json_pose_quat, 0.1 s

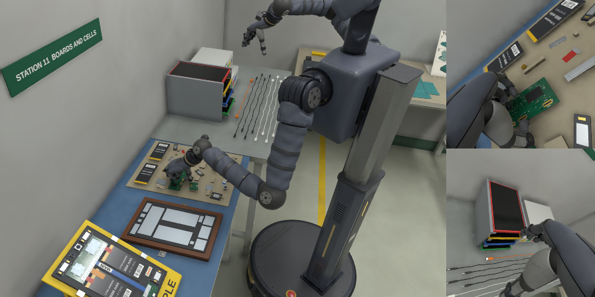R 504 -38 428, 0 0 -100, 100 0 0, 96, tips 15 -12 123, 21 106 124, 4 106 125, -13 107 122, -28 104 102. L 413 440 9, -1 -1 -100, -82 -57 1, 27, tips 17 -18 107, 16 -77 108, 6 -44 68, -10 -40 60, -21 -40 55. Base. Camera -428 1019 957, 57 -55 -61, -67 -74 5
{"right": {"position": [0.504, -0.038, 0.428], "rotation": [0.000, -0.707, -0.707, 0.000], "gripper": 0.096, "thumb": [0.015, -0.012, 0.123], "index": [0.021, 0.106, 0.124], "middle": [0.004, 0.106, 0.125], "ring": [-0.013, 0.107, 0.122], "little": [-0.028, 0.104, 0.102]}, "left": {"position": [0.413, 0.440, 0.009], "rotation": [0.007, 0.885, -0.465, -0.003], "gripper": 0.027, "thumb": [0.017, -0.018, 0.107], "index": [0.016, -0.077, 0.108], "middle": [0.006, -0.044, 0.068], "ring": [-0.010, -0.040, 0.060], "little": [-0.021, -0.040, 0.055]}, "base": [0.000, 0.000, 0.000]}

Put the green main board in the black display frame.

{"left": {"position": [0.414, 0.440, 0.015], "gripper": 0.012, "thumb": [0.016, -0.025, 0.105], "index": [0.017, -0.070, 0.106], "middle": [0.006, -0.044, 0.065], "ring": [-0.010, -0.041, 0.057], "little": [-0.021, -0.041, 0.053]}}
